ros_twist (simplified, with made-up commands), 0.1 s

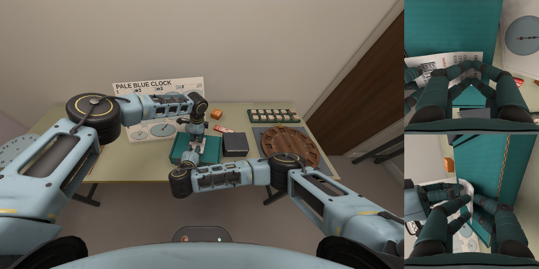R 445 34 926, 81 -13 -57, -56 9 -82, 2, tips 19 -9 131, 19 9 131, -19 9 131, -19 -9 131. L 533 21 909, 0 0 -100, 99 -16 0, 0, tips 19 7 129, 19 -6 129, -19 -7 129, -19 6 129. Base. Head 0 52. Camera 127 0 1462, 61 0 -79, 0 -100 0

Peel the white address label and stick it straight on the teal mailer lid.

right_twist: {linear: {x: 0.000, y: 0.000, z: 0.000}, angular: {x: 0.00, y: 0.00, z: 0.00}}
right_gripper: {position: 0.015}
right_thumb: {thumb_x: 0.000, thumb_y: -0.010, thumb_z: 0.000}
right_index: {index_x: 0.000, index_y: 0.021, index_z: 0.000}
right_middle: {middle_x: 0.000, middle_y: 0.000, middle_z: 0.000}
right_ring: {ring_x: 0.000, ring_y: 0.000, ring_z: 0.000}
left_twist: {linear: {x: 0.000, y: 0.000, z: 0.000}, angular: {x: 0.00, y: 0.00, z: 0.00}}
left_gripper: {position: 0.000}
left_thumb: {thumb_x: 0.000, thumb_y: 0.010, thumb_z: 0.000}
left_index: {index_x: 0.000, index_y: 0.000, index_z: 0.000}
left_middle: {middle_x: 0.000, middle_y: 0.000, middle_z: 0.000}
left_ring: {ring_x: 0.000, ring_y: 0.000, ring_z: 0.000}
cmd_vel: {linear: {x: 0.000, y: 0.000}, angular: {z: 0.00}}
head: {pan: 0.00, tilt: 0.00}
